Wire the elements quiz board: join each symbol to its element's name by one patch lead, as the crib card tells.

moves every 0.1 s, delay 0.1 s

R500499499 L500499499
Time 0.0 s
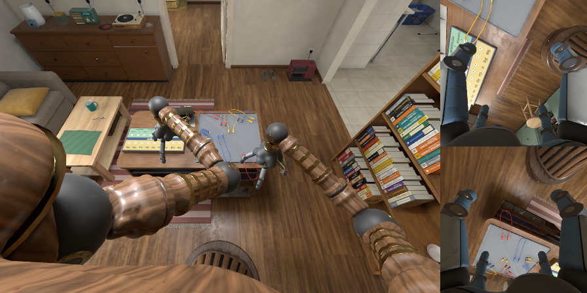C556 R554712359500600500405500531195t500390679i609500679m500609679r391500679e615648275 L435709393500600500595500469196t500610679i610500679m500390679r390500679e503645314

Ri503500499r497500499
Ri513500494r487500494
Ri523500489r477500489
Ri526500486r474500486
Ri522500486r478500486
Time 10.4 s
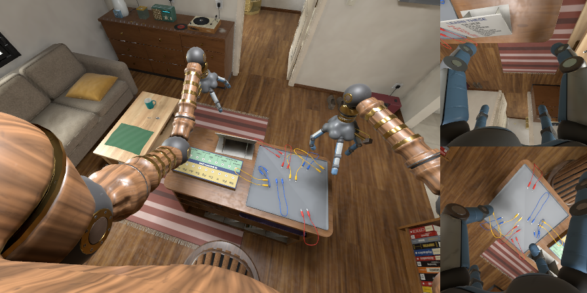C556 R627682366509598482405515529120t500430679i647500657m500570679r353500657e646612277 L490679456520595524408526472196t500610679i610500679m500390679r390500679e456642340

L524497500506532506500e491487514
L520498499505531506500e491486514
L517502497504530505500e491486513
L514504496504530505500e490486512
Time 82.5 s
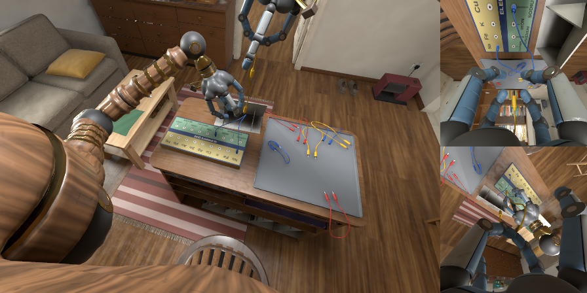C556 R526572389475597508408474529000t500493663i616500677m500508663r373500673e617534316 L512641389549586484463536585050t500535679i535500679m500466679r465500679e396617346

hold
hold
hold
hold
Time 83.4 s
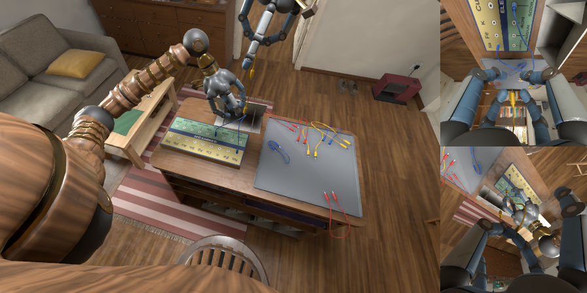C556 R526572389475597508408474529000t500493663i616500677m500508663r373500673e617534316 L515638388545588484462535586042t500531679i531500679m500469679r468500679e400612351

L519488493499500507500t500495500i495500500
L519492493499501506500t500495500i494500500m500505500r505500500
L516496494499501504500t500495500i494500500m500505500r505500500e518486513
L510499496500500503500t500495500i494500500m500505500r505500500
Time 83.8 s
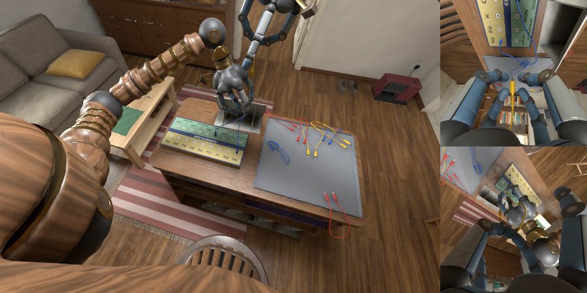C556 R526572389475597508408474529000t500493663i616500677m500508663r373500673e617534316 L523634385537591481460534585032t500525679i525500679m500473679r473500679e408605358

L505499497t500495500i494500500m500505500r505500500
Lt500495500i494500499m500505500r505500500
L500499498t500495500i494500499m500505500r505500500
Lt500495500i494500500m500505500r505500500
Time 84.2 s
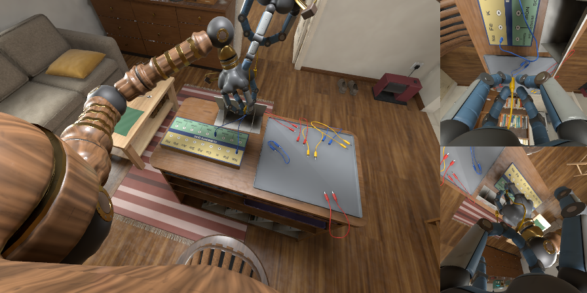C556 R526572389475597508408474529000t500493663i616500677m500508663r373500673e617534316 L524634385535592481459533585020t500518679i518500679m500479679r479500679e409604359

Lt500495500i495500500m500505500r505500500
Lt500495500i495500500m500506500r506500500
Lt500495500i494500500m500506500r506500500
Lt500496498i494500497m500506497r506500497
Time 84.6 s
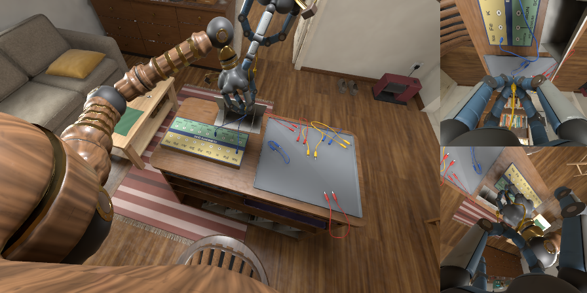C556 R526572389475597508408474529000t500493663i616500677m500508663r373500673e617534316 L524634385535592481459533585010t500513680i513500680m500484680r483500680e409604359

Lt500489493i483500489m499517489r516500489
Lt500482487i474500480m499526481r526500481
Lt500481487i471500479m499528480r528499480
hold
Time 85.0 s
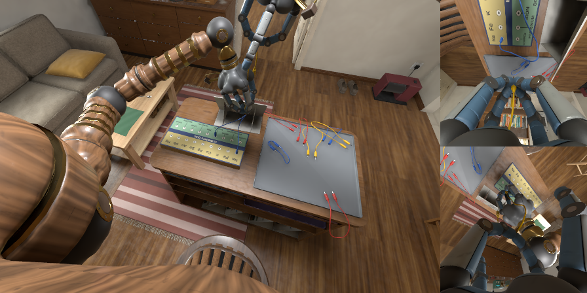C556 R526572389475597508408474529000t500493663i616500677m500508663r373500673e617534316 L524634385535592481459533585006t500511678i511500678m501486678r486501678e409604359

Li473500481m499527482r527499482
hold
hold
R503507497500500501500 L495502500500500501500
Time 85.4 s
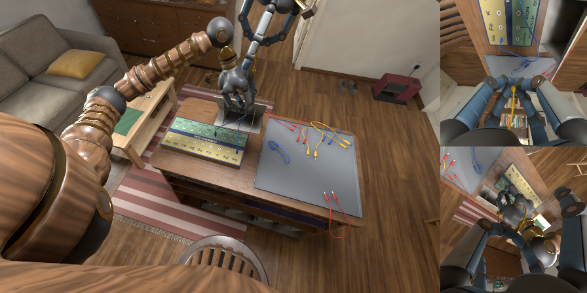C556 R526572389475597508408474529000t500493663i616500677m500508663r373500673e617534316 L524634385535592481459533585005t500511678i511500678m501486678r486501678e409604359

R506516495501500503500 L490508502501500501500
R511528494502500505500e522523492 L486518504502500501500
R514538493502500506500e527530489 L485526503502500502500
R516543491502500506500e529539487 L487533502502500503500
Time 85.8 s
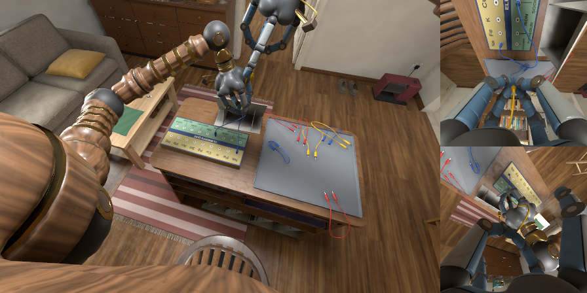C556 R529582388470595510409469529000t500493663i616500677m500508663r373500673e626543313 L519640386534593483458531585005t500511678i511500678m501486678r486501678e405608355

R516544491502500507500e528541485 L490536502503500503500
R516545491502500507500e527544483 L494538500503500503500
R516545491502500507500e525545482 L497538499503500503500
R516545491502500507500e522543480 L500538498503500503500
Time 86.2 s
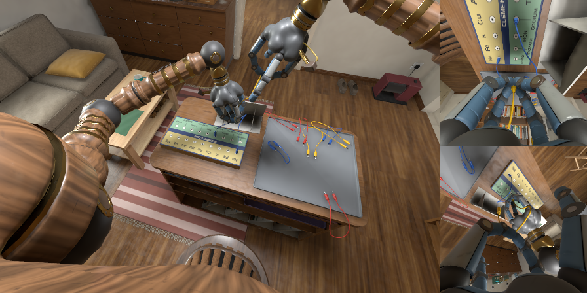C556 R535603385461591512413459528000t500493663i616500677m500508663r373500673e638563305 L515658387530594486457526587005t500511678i511500678m501486678r486501678e403615351

R516546491502500507500e520544478 L503538497503500502500e505517496
R515543492502500507500e517544477 L509535496503500502500
R515542491502500507500e514542476 L513533495503500502500
R513540491502500506500e511538478 L516529492503500503500
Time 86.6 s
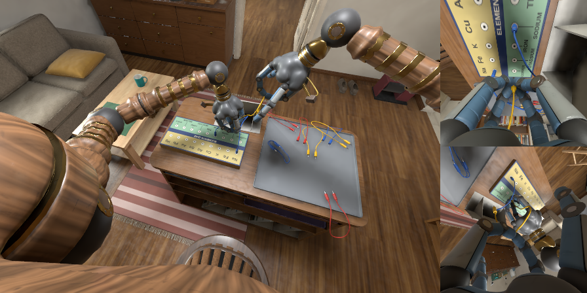C556 R541622382451586515418449526000t500493663i616500677m500508663r373500673e647581294 L517674387526596489457522588005t500511678i511500678m501486678r486501678e406621349

R511533494502500505500 L518521492503500502500
R508522495501500503500 L513513495
R505513497501500502500 L507508497501500501500
R501506498 L502504498
